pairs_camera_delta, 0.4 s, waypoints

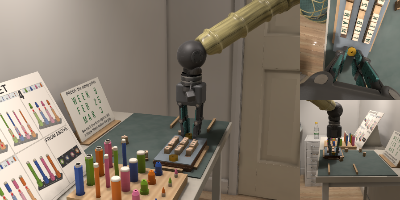R 127 91 1150, 2 96 27, -91 -9 40, 23. Camera 1236, -3 -96 -27

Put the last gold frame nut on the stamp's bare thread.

position x=+8 y=+3 z=-8 rotation rx=+1.5 ry=+46.1 rz=+12.5 grip=-2
